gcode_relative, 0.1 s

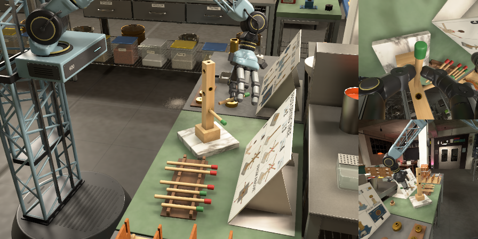R 786 81 178, -11 -46 -88, 60 -74 31, 5, tips 0 -15 175, 30 95 176, 0 13 177, -30 95 177. Camera 1031 -1270 872, -29 81 -50, 95 32 -2

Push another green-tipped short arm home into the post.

G91 G1 X-3.2 Y-3.3 Z-0.3 A-0.4 B2.1 C1.3 S0.0
